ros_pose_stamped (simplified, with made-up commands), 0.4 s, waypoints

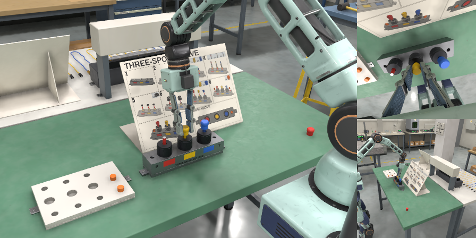R 524 70 122, -23 1 -97, 0 -100 -1, 24. Base. Camera -267 583 695, 74 -46 -50, -52 -86 2
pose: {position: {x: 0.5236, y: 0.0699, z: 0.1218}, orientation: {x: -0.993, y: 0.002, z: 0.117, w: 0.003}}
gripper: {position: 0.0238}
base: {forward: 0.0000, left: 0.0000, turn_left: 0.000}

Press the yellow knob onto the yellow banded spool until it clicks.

pose: {position: {x: 0.5236, y: 0.0699, z: 0.1258}, orientation: {x: -0.993, y: 0.002, z: 0.118, w: 0.002}}
gripper: {position: 0.0000}
base: {forward: -0.0003, left: -0.0004, turn_left: 0.000}
